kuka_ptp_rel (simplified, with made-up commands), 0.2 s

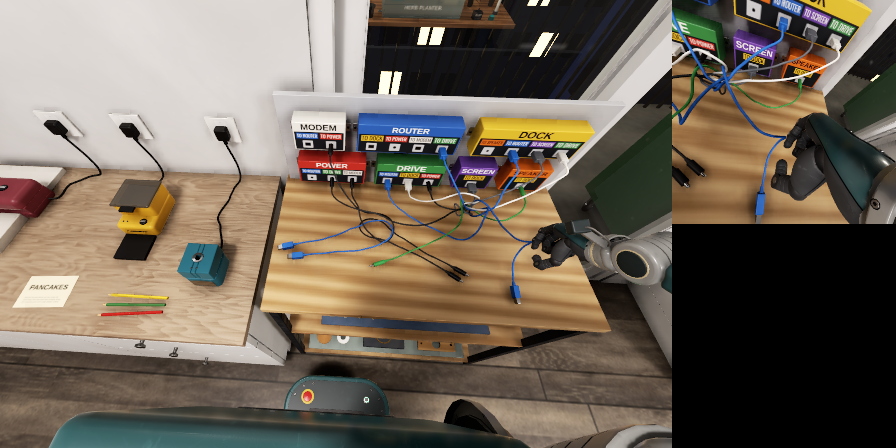R joints 78 94 -110 103 73 -26 44, 428 -443 86, -1 29 -96, 94 -33 -11, 10, tips 17 29 106, 18 64 108, 6 43 74, -10 40 66, -22 39 59. Torso joints 757. Base. Head 3 57. Camera 121 -3 665, 54 3 -84, 5 -100 0

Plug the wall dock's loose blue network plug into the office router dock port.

PTP_REL {A1 -0.85, A2 0.04, A3 0.13, A4 -2.10, A5 15.85, A6 2.26, A7 -22.27}
GRIP(7.3)
SET_thumb({thumb_x -0.3, thumb_y 2.4, thumb_z 0.8})
SET_index({index_x -0.8, index_y -0.8, index_z -0.1})
SET_ring({ring_x 1.1, ring_y 0.0, ring_z 0.5})
